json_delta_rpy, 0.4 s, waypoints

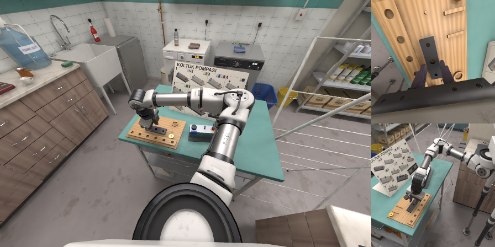R 682 181 932, 20 -5 -98, 94 -26 21, 33. Camera 248 2 1454, 66 1 -75, 2 -100 0

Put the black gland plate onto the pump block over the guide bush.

{"arm": {"position": {"x": 0.2, "y": 1.8, "z": -3.9}, "rotation": {"roll": 0.0, "pitch": 0.0, "yaw": 0.1}}}
